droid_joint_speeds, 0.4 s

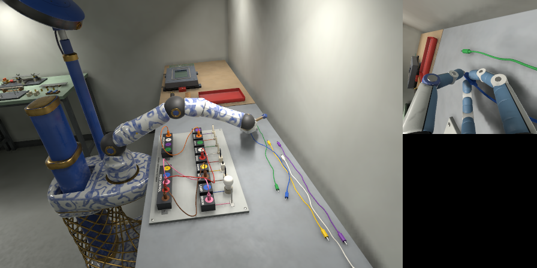R joints 3 57 5 60 60 59 76, 738 188 36, 28 78 -56, -17 -53 -83, 14, tips 0 -22 147, 11 0 144, -11 0 144. Torso joints 432. Base. Camera 412 -934 702, 4 85 -52, 99 -9 -7

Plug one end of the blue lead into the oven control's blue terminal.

[0.35, -0.83, 0.16, 0.97, 0.02, -0.11, -1.23, 0.92, 0.000, 0.000, 0.000, 0.000, 0.000, 0.000, 0.000, 0.000, 0.000, 0.000, 0.000, 0.000, 0.000]
